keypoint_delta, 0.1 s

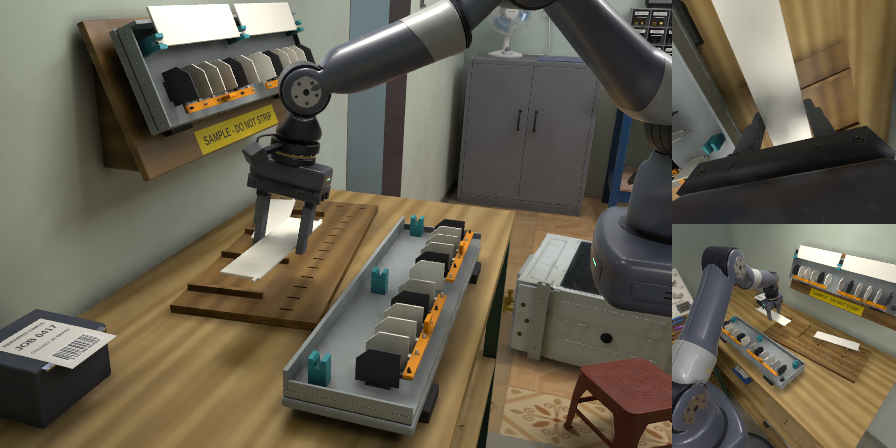R -76 348 883, -15 99 -3, -94 -13 32, 57. Base. Camera 467, 1 34 94, 100 -2 0

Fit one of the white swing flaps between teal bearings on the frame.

R539500450496499502508502498
